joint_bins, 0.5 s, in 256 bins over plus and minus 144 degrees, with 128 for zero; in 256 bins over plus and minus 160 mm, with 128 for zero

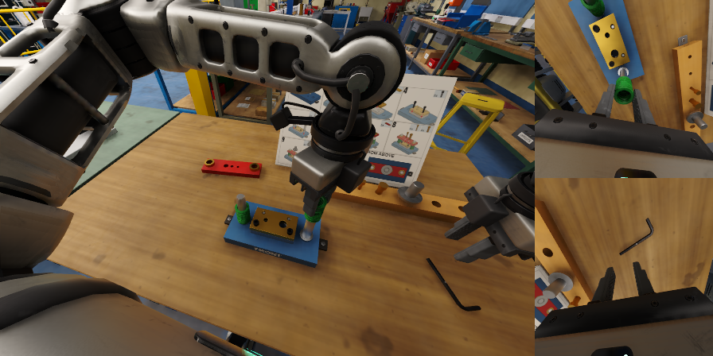R joints 89 67 -86 123 92 -93 -36, 359 -260 93, 0 0 -100, -100 -5 0, 32. L joints 108 17 -93 113 -74 86 -26, 323 3 154, 1 0 -100, 85 -52 1, 31. Torso joints 414. Base. Head 19 46. Camera 116 26 409, 66 22 -72, 32 -95 0

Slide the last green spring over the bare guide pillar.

128 128 128 128 128 128 128 75 123 128 123 130 121 124 130 0 128 128 128 128 128 128
